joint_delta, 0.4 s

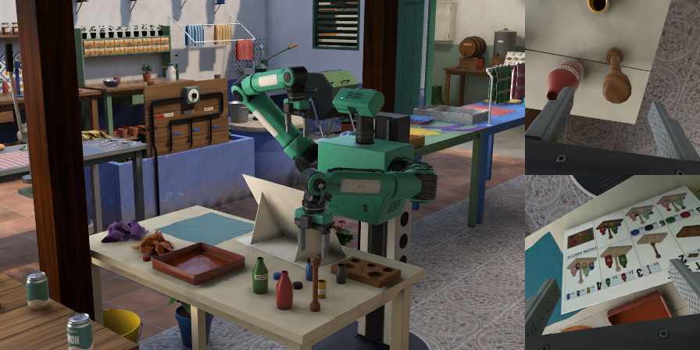R joints 154 39 -98 114 -29 100 -86, 304 -134 441, -4 0 -100, 30 96 -1, 110. L joints 103 33 -95 62 98 -97 29, 742 298 194, 0 0 -100, 0 100 0, 75. Torso joints 519. Base. Camera 2233 1486 887, -71 -66 -24, -68 73 -1

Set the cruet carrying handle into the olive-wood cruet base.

L491500499503496504507487
